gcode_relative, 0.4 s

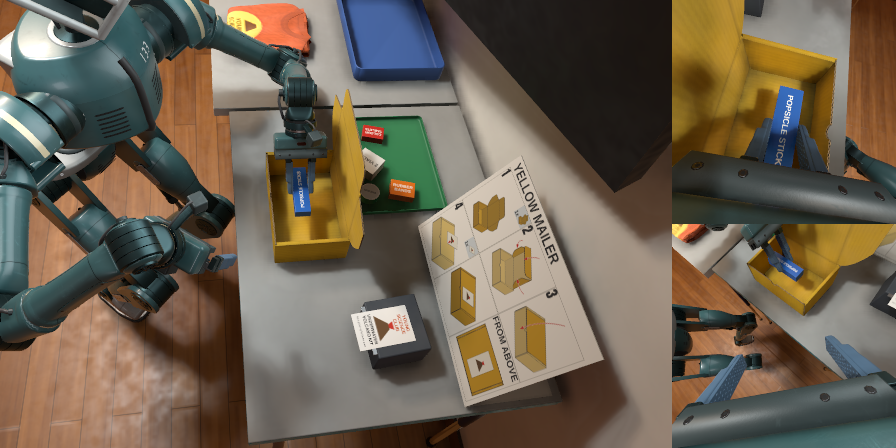R 429 -192 231, 1 57 -82, 100 0 1, 110. L 469 95 90, 34 -46 -82, -80 -60 0, 34. Base. Camera 767 -522 1060, -16 50 -85, 87 48 12

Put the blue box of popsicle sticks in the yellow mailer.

T2 G91 G1 X1.3 Y-0.4 Z-52.8 A0.4 B-0.1 C-0.1 S23.9
